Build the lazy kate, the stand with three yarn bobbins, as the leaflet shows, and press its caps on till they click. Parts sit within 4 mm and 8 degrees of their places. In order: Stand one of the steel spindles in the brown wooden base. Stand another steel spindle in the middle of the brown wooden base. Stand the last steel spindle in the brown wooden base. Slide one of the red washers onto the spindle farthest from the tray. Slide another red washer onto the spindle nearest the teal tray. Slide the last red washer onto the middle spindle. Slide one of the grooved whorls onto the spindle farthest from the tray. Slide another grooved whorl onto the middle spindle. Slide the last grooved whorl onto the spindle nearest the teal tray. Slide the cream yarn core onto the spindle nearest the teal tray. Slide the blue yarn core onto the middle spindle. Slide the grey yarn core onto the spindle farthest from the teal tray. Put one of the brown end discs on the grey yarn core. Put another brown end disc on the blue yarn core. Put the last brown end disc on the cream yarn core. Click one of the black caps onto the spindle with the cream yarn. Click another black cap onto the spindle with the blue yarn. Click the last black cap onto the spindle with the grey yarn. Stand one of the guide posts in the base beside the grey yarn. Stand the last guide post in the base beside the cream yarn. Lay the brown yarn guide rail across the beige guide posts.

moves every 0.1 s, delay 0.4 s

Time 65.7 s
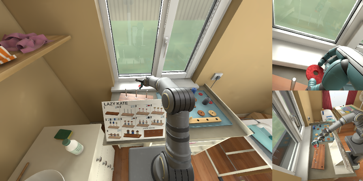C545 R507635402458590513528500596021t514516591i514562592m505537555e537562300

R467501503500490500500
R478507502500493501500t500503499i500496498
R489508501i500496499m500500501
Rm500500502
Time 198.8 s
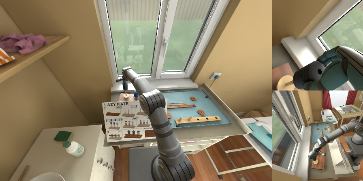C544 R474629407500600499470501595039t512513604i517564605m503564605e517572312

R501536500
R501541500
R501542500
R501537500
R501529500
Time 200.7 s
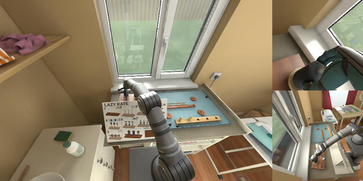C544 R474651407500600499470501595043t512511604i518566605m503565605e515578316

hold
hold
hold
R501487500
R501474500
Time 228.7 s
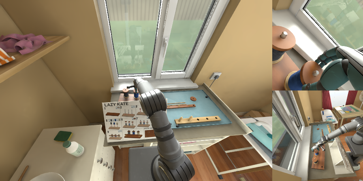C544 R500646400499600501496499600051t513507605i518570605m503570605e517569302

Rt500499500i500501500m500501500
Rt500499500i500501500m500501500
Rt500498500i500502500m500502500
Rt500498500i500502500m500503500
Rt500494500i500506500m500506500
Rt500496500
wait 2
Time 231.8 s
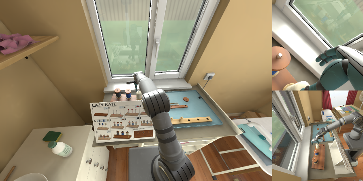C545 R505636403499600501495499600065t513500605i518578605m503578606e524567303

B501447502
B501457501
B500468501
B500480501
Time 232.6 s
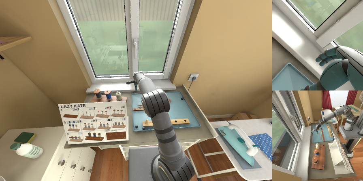C544 R503634400499600501496499600065t513500605i518578605m503578606e521564300

hold
hold
hold
R513504499500502500500t500499500i500501500m500501500
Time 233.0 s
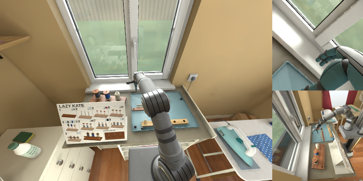C545 R499636398499600501496499600065t513500605i518578605m503578606e517567297

R527509498500505500500
R544516497500508500500
R556521496500510500500m500501500
R564525495499511500500
R568526495499512500500
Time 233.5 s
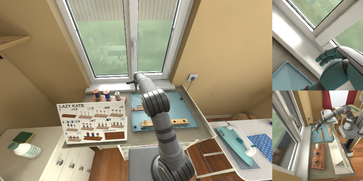C544 R500635402499600501496499600065t513500605i518578605m503578606e518565302

R569526495499512500500
R569526495500513500500
R569526495500513500500
R568527495500513499500
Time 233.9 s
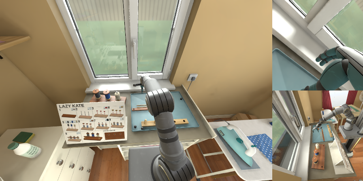C544 R516641401499600501507499600067t513499605i518579605m503579606e522564302

R568527495500512499500
R568527495500512499500
R568527495500512500500
R565526495500512500500
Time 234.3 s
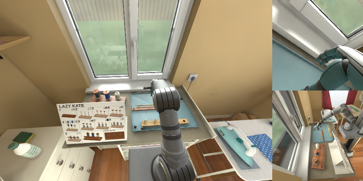C544 R539650399499600501521500598067t513499605i518579605m503579606e529565305

R553526496500510500500
R537525496500507500500
R520518498
R509509499
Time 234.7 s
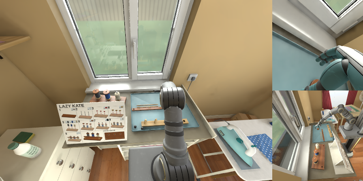C544 R562659398500600500534500594067t513499605i518579605m503579606e537568310

hold
hold
hold
R500508500
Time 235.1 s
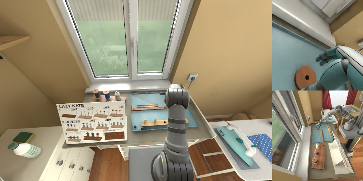C544 R576667397499600500543500590067t513499605i518579605m503579606e544573314

R500515500
R500520500
R500518500
R500512500
R500506500
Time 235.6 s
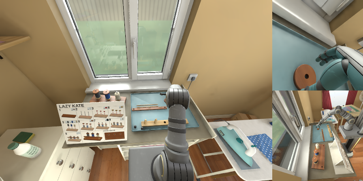C544 R577668397500600500543500590067t513499605i518579605m503579606e544574314

hold
R500502500499500500500t500503500i500498500m500497500
Rt500505500i500496500m500495500
Ri500496500
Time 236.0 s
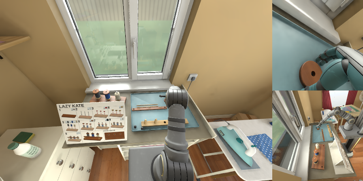C544 R577674397500600500543500590067t513499605i518579605m503579606e545577317

Rt499505500i500496500m500495500
Rt499505500i500496500m500495500
Rt500505500i500495500m500495500
Rm500495500
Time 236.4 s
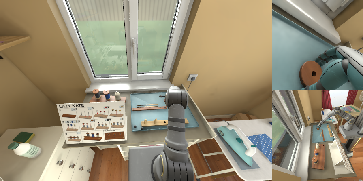C544 R577675397500600500543500590064t513501605i518577605m503578605e545577317

Rt500499500i500501500m500495500
R500501499t500499500i500501500m500495500
Rm500495500
Rm500495500
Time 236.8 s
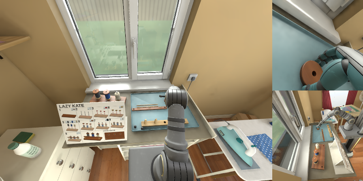C544 R577675397500600500543500590055t513506604i518572605m503574605e545577317

Rt500505500i500497500m500499500
Rt500510500i499494500m500499500
Rt501515500i499492500m500498500
Rm500497500
Rt500513499i500492499m501495499
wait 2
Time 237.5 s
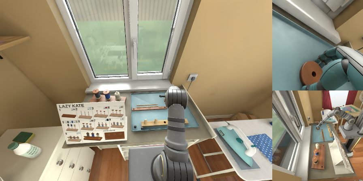C544 R577675397500600500543500590053t513506604i518572605m503570605e545577317

R489496500500497500500m500495500
R475491500500495500500
R458483501500491500500
R446477501500489500500
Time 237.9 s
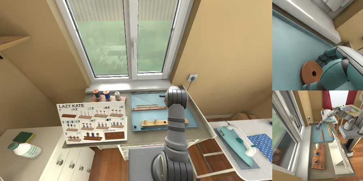C544 R577675397500600500543500590051t513507605i518571605m503571605e545577317

R439474501500487500500
R435474501500486500500
R434474501500486500500
R433474502500486500500
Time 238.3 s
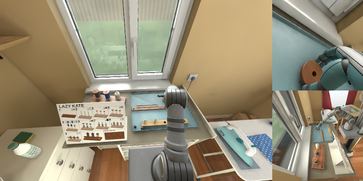C544 R570672397500600500539500592051t513507605i518571605m503571605e542575315

R433473501499486500500
R434473502500486500500
R434473501500486500500
R434474501500486500500
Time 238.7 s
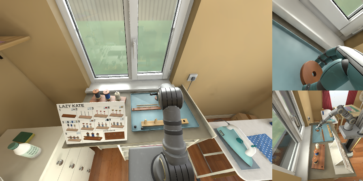C544 R549664397500600500525500597051t513507605i518571605m503571605e533569310

R434473501500486500500
R434473502500486501500
R434473501500486501500
R434473501499486501500
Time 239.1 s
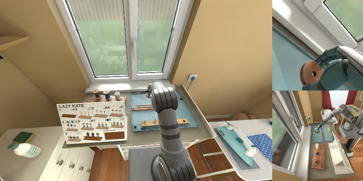C544 R527655398501600500509500600051t513507605i518571605m503571605e526565305

R433473501500486500500
R434474502500486500500
R434474502500486500500
R435474501500486500500
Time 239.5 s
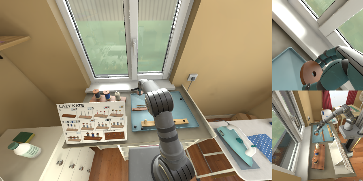C544 R505646398500600500492500600051t513507605i518571605m503571605e520564302

R438475501500487501500
R444478501500488501500
R456487501500490501500
R469497500500493500500
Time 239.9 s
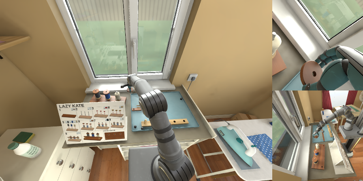C544 R483637398501600500476500597051t513507605i518571605m503571605e515567303

R484503500
R493503500
hold
hold
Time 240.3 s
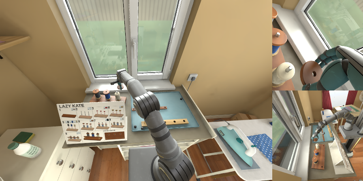C544 R463630398500600500463500593051t513507605i518571605m503571605e510573306

hold
R497508496501500499500
R494517491502500498500
R492522489
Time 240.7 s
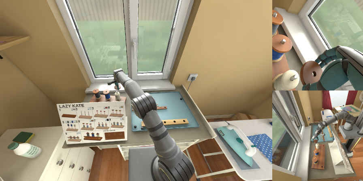C544 R459631398501600500460501592051t513507605i518571605m503571605e508575307

R493521491501500498500
R496518495
R499515498
R501510499
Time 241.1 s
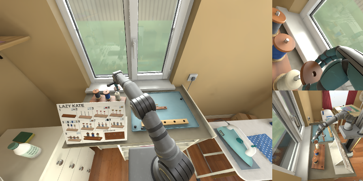C544 R457634397502600501460500592051t513507605i518571605m503571605e507575306

R501505500
hold
hold
R501499500
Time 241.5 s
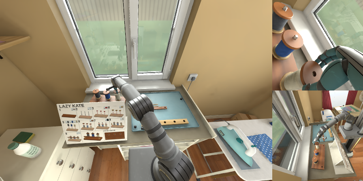C544 R456641395503600501460500592051t513507605i518571605m503571605e505576305

hold
R501501500
R501506500
R501510500
R501512500
R501510500
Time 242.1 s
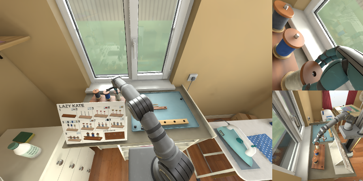C544 R456642395503600501460500592051t513507605i518571605m503571605e505576305

hold
hold
hold
hold
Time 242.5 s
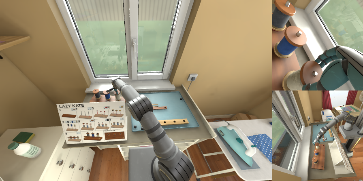C544 R456645395503600502460500592051t513507605i518571605m503571605e505577305

Rt500506500i500496500m500497499
Rt500499500i500499500m500499500
Ri500501500m500501500
Rt500499500i500502500m500502500
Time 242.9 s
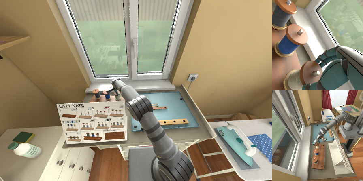C544 R456646395503600501460500592051t513507605i518571605m503571605e504577306

Rt500499500i500503500m500503500
Rt500498500i500503500m500503500
Rt500495500i500506500m500506500
Rt500496500
Ri499503500
hold
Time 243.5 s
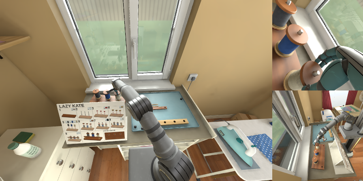C544 R456646395503600501460500592056t512505605i518573605m503572605e504577306

hold
hold
R501488500
R502474500
